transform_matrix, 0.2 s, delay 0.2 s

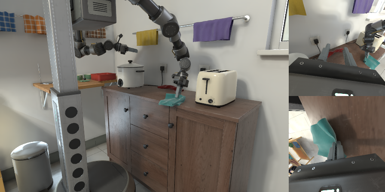R 498 -274 827, -34 -4 -94, 93 12 -34, 3. L 448 127 1122, 87 -45 -21, -49 -86 -17, 43. Base. Camera -315 -1018 1080, 58 79 -23, 80 -59 -1
right matrix: -0.128 0.931 -0.342 0.498 0.992 0.121 -0.043 -0.274 0.002 -0.345 -0.939 0.827; gripper: 0.003
left matrix: 0.103 -0.486 0.868 0.448 -0.251 -0.857 -0.450 0.127 0.963 -0.171 -0.210 1.122; gripper: 0.043
base: 0.000 0.000 0.000

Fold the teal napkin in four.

right matrix: -0.130 0.919 -0.373 0.497 0.992 0.121 -0.046 -0.273 0.003 -0.376 -0.927 0.828; gripper: 0.022
left matrix: 0.103 -0.486 0.868 0.448 -0.250 -0.857 -0.450 0.127 0.963 -0.171 -0.209 1.122
